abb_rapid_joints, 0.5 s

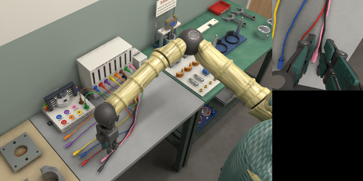R joints 109 8 78 98 -73 -78 1, 632 215 63, 0 1 -100, -100 9 0, 20. Torso joints 471. Camera 131 654 1174, 41 -52 -75, -78 -63 0
MoveAbsJ [108.6,7.7,78.0,97.6,-72.8,-78.3,1.3], vmax, fine, tool0;
g_MoveTo 20.0;
Set_torso [470.9];

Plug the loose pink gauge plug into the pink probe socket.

MoveAbsJ [107.3,6.9,76.1,98.1,-74.0,-76.4,3.9], vmax, fine, tool0;
